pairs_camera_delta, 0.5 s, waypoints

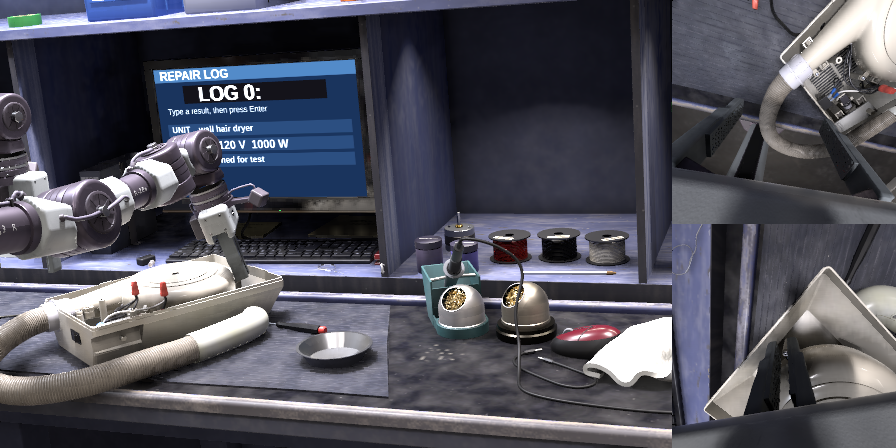R -153 92 1863, 34 90 25, 2 26 -96, 11. L -480 59 1720, 9 97 24, 92 1 -38, 104. Camera 1507, -10 -97 -24

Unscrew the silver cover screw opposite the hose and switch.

R: position x=+0 y=-1 z=+0 rotation rx=-0.1 ry=-0.1 rz=+0.0 grip=-11 | L: position x=+0 y=+0 z=+0 rotation rx=+0.0 ry=+0.0 rz=-0.1
